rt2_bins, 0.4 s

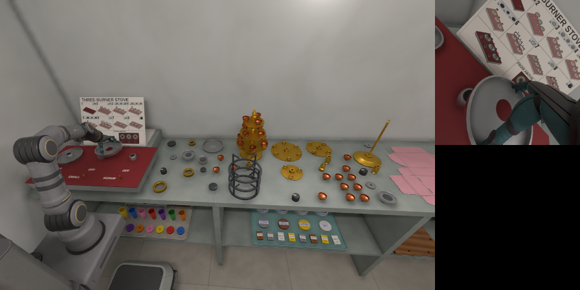R 511 114 1002, -5 0 -100, 100 -1 -5, 81, tips 15 -15 102, 19 106 95, 3 107 96. Base. Camera -298 -616 1678, 78 9 -61, 8 -100 -4

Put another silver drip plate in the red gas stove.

0 128 127 128 128 128 128 0 128 128 128 128 128 128 128 128 128 128 135 128
